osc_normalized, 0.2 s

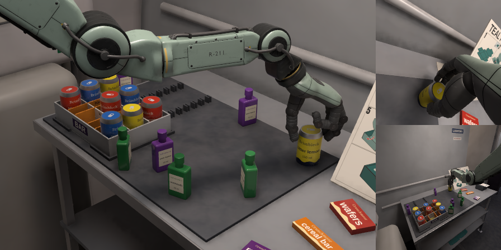R 609 -543 948, 0 0 -100, 56 -83 0, 57, tips 19 18 149, 31 94 150, 8 93 150, -13 49 79. Camera -464 -716 1556, 80 36 -49, 40 -91 -1

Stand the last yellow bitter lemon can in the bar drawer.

[0.001, -0.001, -0.030, 0.000, 0.000, 0.000, 0.18, 0.001, 0.011, 0.000, 0.000, -0.014, 0.000, 0.000, -0.018, 0.000, 0.000, 0.000, 0.000]
